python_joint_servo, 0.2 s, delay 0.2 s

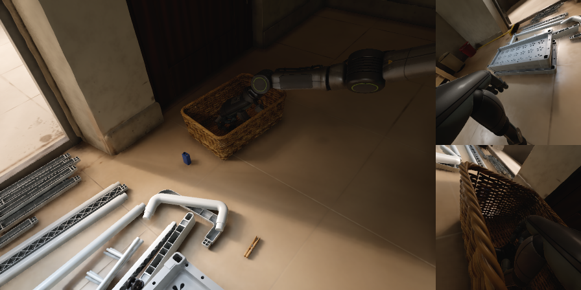R joints 41 41 25 52 -41 -26, 759 -673 17, 3 0 -100, 98 -18 3, 27, tips 19 24 128, 20 87 129, 7 52 88, -12 49 77, -25 46 70. L joints 27 15 126 12 -114 15, 593 264 229, 0 0 -100, -100 0 0, 114, tips 18 13 147, 25 -124 148, 5 -125 149, -15 -125 145, -33 -123 122. Torso joints 17. Camera 785 284 870, 3 -72 -69, -99 6 -10
right.servo_j([0.722, 0.713, 0.440, 0.901, -0.711, -0.457])
right.gripper.move(0.027)
right.move_thumb(0.019, 0.024, 0.128)
right.move_index(0.020, 0.087, 0.129)
right.move_middle(0.007, 0.052, 0.088)
right.move_ring(-0.012, 0.049, 0.077)
right.move_little(-0.025, 0.046, 0.070)
left.servo_j([0.468, 0.256, 2.203, 0.213, -1.994, 0.264])
left.gripper.move(0.114)
left.move_thumb(0.018, 0.013, 0.147)
left.move_index(0.025, -0.124, 0.148)
left.move_middle(0.005, -0.125, 0.149)
left.move_ring(-0.015, -0.125, 0.145)
left.move_little(-0.033, -0.123, 0.122)
torso.move(0.017)

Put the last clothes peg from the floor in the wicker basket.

right.servo_j([0.621, 0.783, 0.853, 0.753, -0.949, -0.126])
right.gripper.move(0.022)
right.move_thumb(0.020, 0.029, 0.127)
right.move_index(0.020, 0.083, 0.129)
right.move_ring(-0.012, 0.047, 0.079)
